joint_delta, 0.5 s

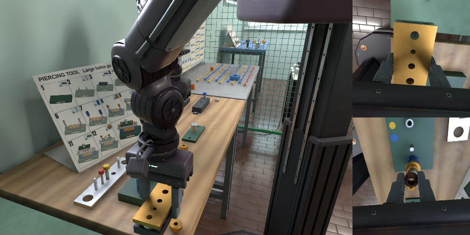R joints 81 24 -114 114 -67 -19 120, 320 -64 147, 0 0 -100, 85 -52 0, 21. L joints 83 42 -126 104 -51 -15 27, 380 202 87, -1 0 -100, 85 -53 0, 50. Torso joints 889. Base. Camera 422 571 427, -17 -90 -39, -98 19 0

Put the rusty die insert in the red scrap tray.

R525749419672542417396479 L503502501504497500501490 T501 B500500500
